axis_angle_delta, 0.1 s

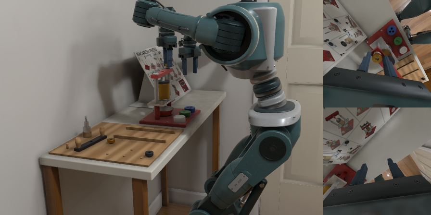R 348 -370 152, 0 0 -100, -48 -88 0, 59. L 379 -142 224, 0 0 -100, -63 77 0, 34. Base. Camera -170 1353 455, 35 -90 -26, -93 -36 -3

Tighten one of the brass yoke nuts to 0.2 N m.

right position: 0.0 0.0 0.0
left position: 0.0 0.0 0.0; rotation: 0.00 0.00 1.00 27.5
base: 0.0 0.0 0.0
